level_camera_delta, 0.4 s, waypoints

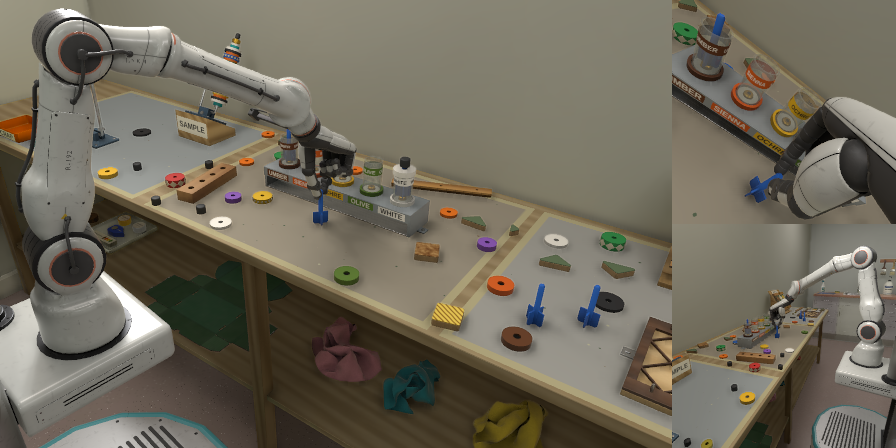R -30 624 1242, 0 100 0, 59 0 81, 0, tips 21 53 176, 23 80 177, 9 62 98, -14 57 87, -30 57 79. Base. Camera 1518, 0 50 86, 100 -1 0

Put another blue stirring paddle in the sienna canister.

R500484500500498500501t501511497i501490497m500500494r500501494l500501496 B500500500
